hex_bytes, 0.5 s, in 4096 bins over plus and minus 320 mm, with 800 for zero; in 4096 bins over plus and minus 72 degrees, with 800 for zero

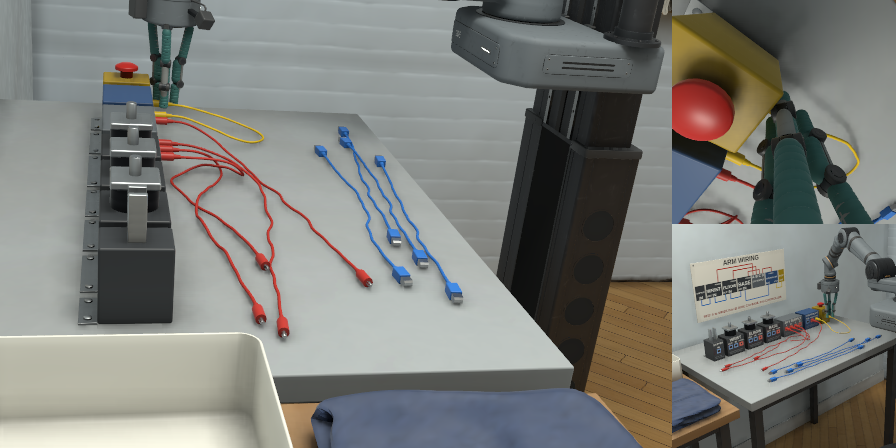R -263 442 1630, -3 100 0, -4 0 100, 18. Base. Camera 495, 4 37 93, 99 -10 0

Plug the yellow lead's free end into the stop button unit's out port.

84B7F8805805801802E41800800800
